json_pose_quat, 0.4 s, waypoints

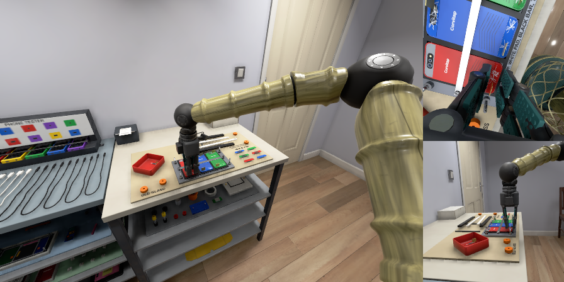R 650 53 54, 0 0 -100, -93 -36 0, 20. Camera 141 -5 474, 87 -4 -50, -5 -100 0
{"arm": {"position": [0.650, 0.053, 0.054], "rotation": [0.000, 0.825, -0.565, 0.003], "gripper": 0.020}}

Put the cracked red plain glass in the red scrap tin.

{"arm": {"position": [0.649, 0.053, 0.046]}}
